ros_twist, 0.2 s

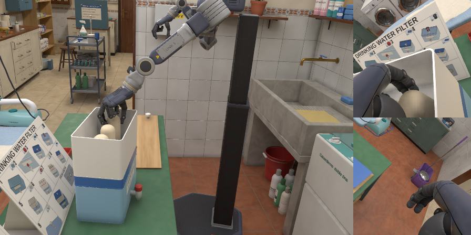R 387 -335 475, 0 0 -100, 94 33 0, 53, tips 15 13 124, 24 81 126, 7 81 125, -10 40 66, -21 39 59. L 357 623 284, 1 0 -100, -85 -52 0, 42, tips 16 -18 124, 24 -74 126, 6 -75 125, -10 -42 56, -22 -42 51. Base. Camera -23 1652 740, 13 -92 -37, -98 -16 6

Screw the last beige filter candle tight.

right_twist: {linear: {x: 0.000, y: 0.000, z: 0.000}, angular: {x: 0.00, y: 0.00, z: 0.00}}
right_gripper: {position: 0.053}
right_thumb: {thumb_x: 0.000, thumb_y: 0.000, thumb_z: 0.000}
right_index: {index_x: 0.000, index_y: 0.000, index_z: 0.000}
right_middle: {middle_x: 0.000, middle_y: 0.000, middle_z: 0.000}
right_ring: {ring_x: 0.000, ring_y: 0.000, ring_z: 0.000}
right_little: {little_x: 0.000, little_y: 0.000, little_z: 0.000}
left_twist: {linear: {x: 0.000, y: 0.000, z: 0.000}, angular: {x: 0.02, y: 0.00, z: 0.09}}
left_gripper: {position: 0.029}
left_thumb: {thumb_x: 0.000, thumb_y: 0.071, thumb_z: 0.013}
left_index: {index_x: 0.006, index_y: -0.035, index_z: 0.006}
left_middle: {middle_x: 0.000, middle_y: -0.035, middle_z: 0.009}
left_ring: {ring_x: 0.000, ring_y: 0.000, ring_z: 0.000}
left_little: {little_x: 0.000, little_y: 0.000, little_z: 0.000}
cmd_vel: {linear: {x: 0.000, y: 0.000}, angular: {z: 0.00}}
